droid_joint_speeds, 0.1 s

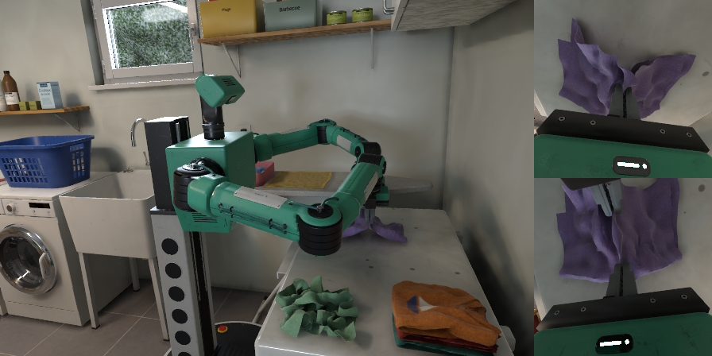R joints 81 23 -77 98 -92 85 -18, 571 14 77, 0 28 -96, 100 2 0, 3. L joints 98 39 -98 105 101 -72 -24, 570 111 76, 0 -26 -97, 100 4 -1, 3. Torso joints 556. Base. Camera 528 -1168 551, -24 94 -26, 97 23 -6

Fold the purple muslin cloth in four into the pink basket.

[0.19, -0.01, 0.13, 0.00, 0.19, 0.18, 0.05, 0.98, 0.22, 0.00, 0.09, -0.02, 0.22, -0.18, 0.00, 0.98, -0.001, 0.000, 0.000, 0.00]
